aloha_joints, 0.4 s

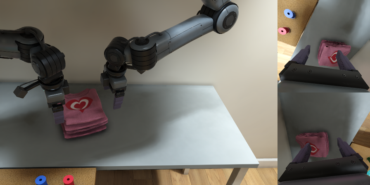R joints 10 42 -100 121 47 -74 -43, 154 -120 978, 25 2 -97, -96 -7 -25, 87. L joints 22 31 -95 117 -57 -84 65, 139 79 978, 25 1 -97, 96 8 25, 87. Torso joints 782. Base. Camera -500 76 1476, 74 -34 -57, -38 -92 6
[0.388, 0.539, -1.662, 2.047, -0.989, -1.470, 1.140, 0.93, 0.171, 0.742, -1.745, 2.119, 0.817, -1.290, -0.744, 0.93, 0.782, 0.000, 0.000, 0.000]

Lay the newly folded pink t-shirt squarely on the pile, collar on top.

[0.001, 0.600, -1.155, 2.147, -1.124, -1.495, 0.857, 1.00, -0.157, 0.797, -1.272, 2.230, 0.490, -1.348, -0.761, 1.00, 0.783, 0.000, 0.000, 0.000]
